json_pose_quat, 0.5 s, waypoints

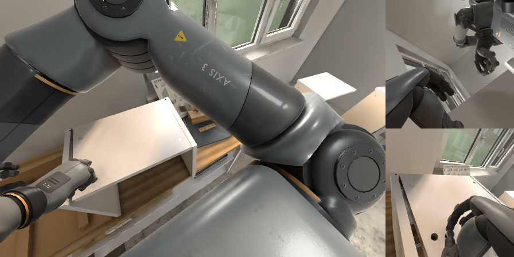R 366 159 1131, 20 12 -97, 54 -84 1, 2, tips 17 32 107, 25 56 109, 6 45 64, -13 42 56. L 492 335 1116, 3 -86 -50, -1 50 -86, 49, tips 17 -14 123, 27 -80 125, 6 -80 124, -13 -40 67. Base. Head -33 54. Camera 113 -39 1519, 50 -32 -80, -54 -84 0
{"right": {"position": [0.366, 0.159, 1.131], "rotation": [0.029, -0.952, -0.282, -0.114], "gripper": 0.002, "thumb": [0.017, 0.032, 0.107], "index": [0.025, 0.056, 0.109], "middle": [0.006, 0.045, 0.064], "ring": [-0.013, 0.042, 0.056]}, "left": {"position": [0.492, 0.335, 1.116], "rotation": [0.009, -0.013, 0.867, -0.498], "gripper": 0.049, "thumb": [0.017, -0.014, 0.123], "index": [0.027, -0.080, 0.125], "middle": [0.006, -0.080, 0.124], "ring": [-0.013, -0.040, 0.067]}, "base": [0.000, 0.000, 0.000], "head": [-0.568, 0.934]}

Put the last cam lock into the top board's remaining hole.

{"right": {"position": [0.377, 0.169, 1.123], "rotation": [0.027, -0.952, -0.282, -0.114], "gripper": 0.000, "thumb": [0.019, 0.037, 0.105], "index": [0.025, 0.051, 0.106], "middle": [0.006, 0.044, 0.065], "ring": [-0.013, 0.042, 0.057]}, "left": {"rotation": [0.010, -0.012, 0.867, -0.498], "gripper": 0.050, "index": [0.026, -0.080, 0.125], "middle": [0.006, -0.079, 0.124]}}
